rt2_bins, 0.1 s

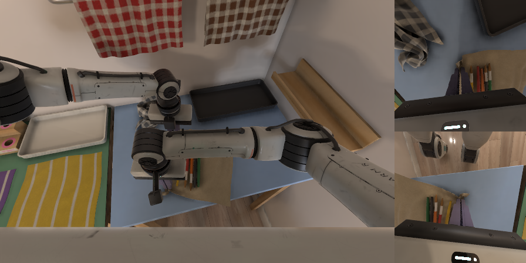R 314 95 13, 2 0 -100, 2 100 0, 2. L 487 81 13, -1 0 -100, -3 -100 0, 6. Base. Head 0 56. Camera 140 0 573, 56 0 -83, 0 -100 0

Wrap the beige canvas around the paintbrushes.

0 128 128 128 128 128 128 255 128 128 128 128 128 128 240 128 128 128 128 128
